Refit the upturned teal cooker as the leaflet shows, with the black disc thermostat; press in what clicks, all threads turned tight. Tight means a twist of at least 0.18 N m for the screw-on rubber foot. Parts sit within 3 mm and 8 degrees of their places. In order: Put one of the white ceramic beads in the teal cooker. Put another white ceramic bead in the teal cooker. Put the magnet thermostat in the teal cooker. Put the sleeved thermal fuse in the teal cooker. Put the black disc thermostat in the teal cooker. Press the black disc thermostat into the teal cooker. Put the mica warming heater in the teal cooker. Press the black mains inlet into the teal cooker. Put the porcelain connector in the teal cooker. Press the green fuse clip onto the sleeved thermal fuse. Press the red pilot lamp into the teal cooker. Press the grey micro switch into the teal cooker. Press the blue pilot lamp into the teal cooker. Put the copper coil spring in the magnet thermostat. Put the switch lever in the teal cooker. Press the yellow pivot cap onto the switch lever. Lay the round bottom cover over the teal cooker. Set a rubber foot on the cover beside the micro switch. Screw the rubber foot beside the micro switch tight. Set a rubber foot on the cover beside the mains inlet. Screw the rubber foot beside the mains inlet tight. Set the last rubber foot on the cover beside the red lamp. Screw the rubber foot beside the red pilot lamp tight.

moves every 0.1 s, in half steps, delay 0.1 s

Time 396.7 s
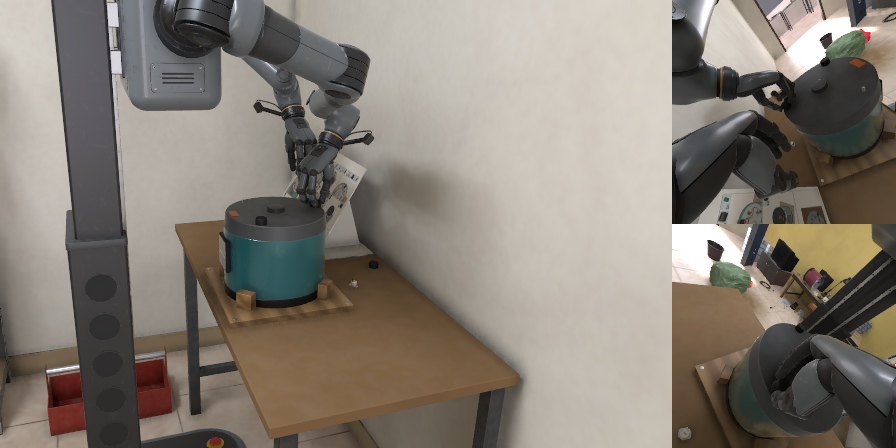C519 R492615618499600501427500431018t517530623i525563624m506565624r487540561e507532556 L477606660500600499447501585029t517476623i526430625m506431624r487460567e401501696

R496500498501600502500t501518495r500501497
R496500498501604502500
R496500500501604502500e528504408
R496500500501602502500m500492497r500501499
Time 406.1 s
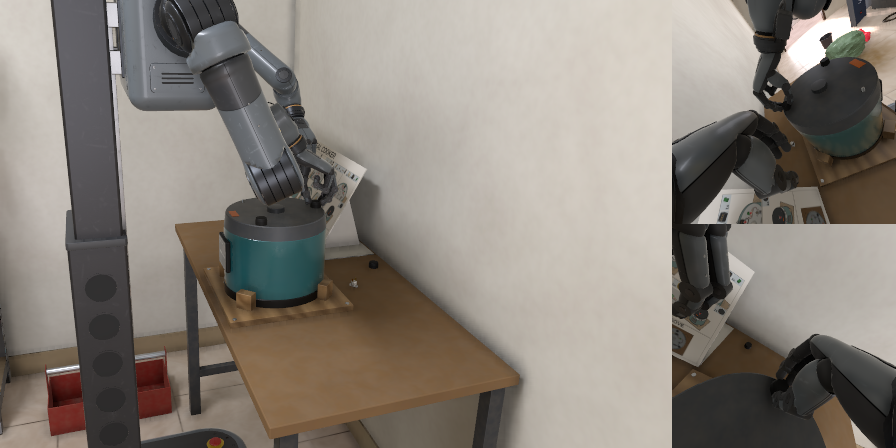C519 R493614618498600501600502510017t516530623i525563624m506564625r486543556e473576526 L477606660500600499447501585029t517476623i526430625m506431624r487460567e401501696

hold
R498500501498500501500
hold
hold
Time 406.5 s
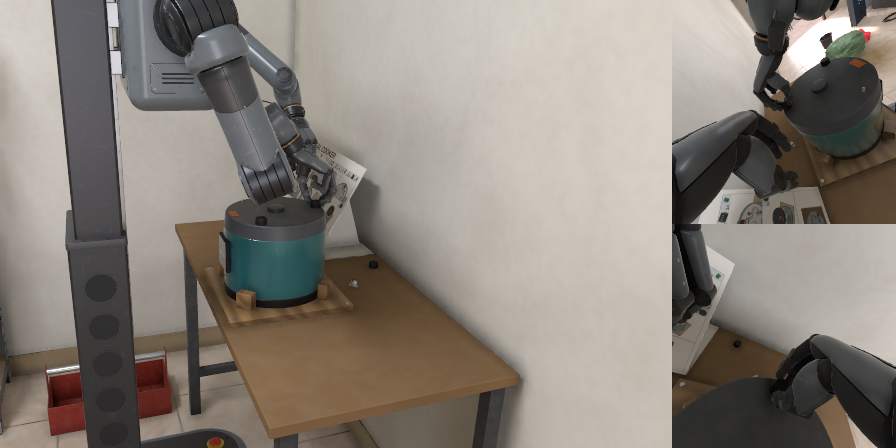C519 R493614618499600501600501505017t517530623i525563624m506564624r486543556e472576527 L478606660500600499447500585029t517476623i526430625m506431624r487460567e401501696

Rt502514496i500494498m500492497
Rt501505499i500498499m500497499
Rt500499500i500501500m500501500
Rt500499500i500501500
Rt500498500i500502500m500502500
Rt500498500i500502500m500502500
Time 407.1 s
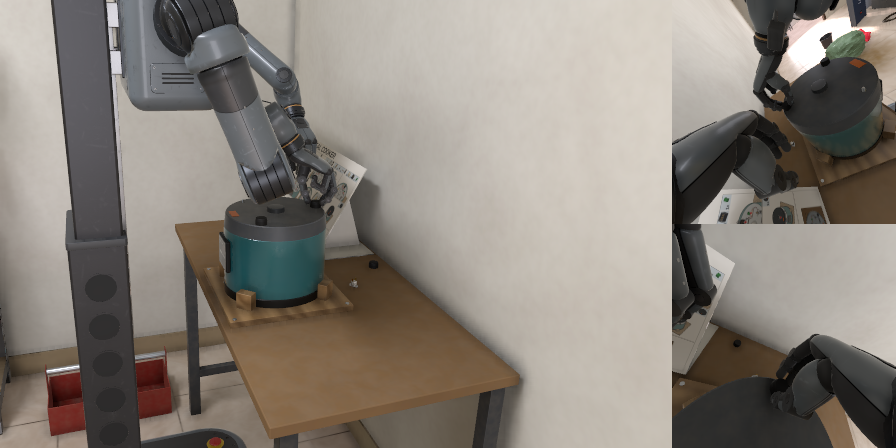C519 R492614618498600500600502505021t516528623i525565624m506565625r486543556e472576527 L477606660500600499447500585029t517476623i526430625m506431624r487460567e401501696

Rt500497500i500503500m500503500
Ri500501500
Rm500502500
R500500500r500499502
R500500500500492500500i500501500r500499505
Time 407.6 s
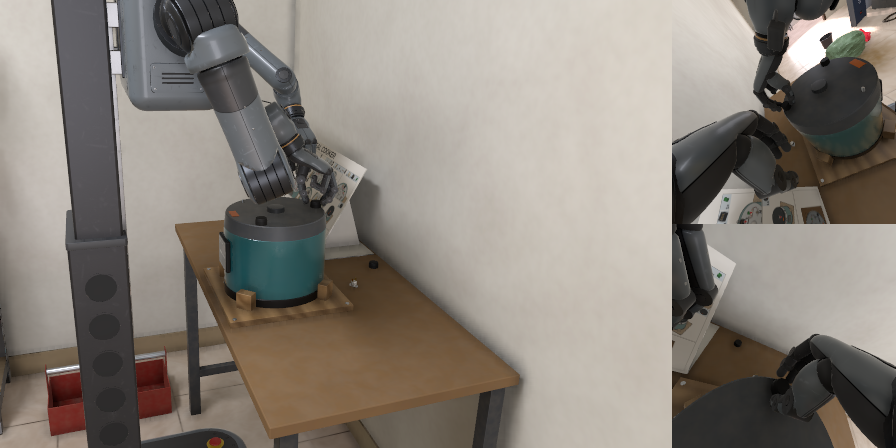C519 R492614618498600500600502506026t516525623i525567624m506569625r486542557e472576527 L477606660500600499447501585029t517476623i526430625m506431624r487460567e401501696

R500500500500456500500r500498506
R499500498500418500500r500498506e564472430
R500500496500402500500r500499505
R500500496501398502500e579444427
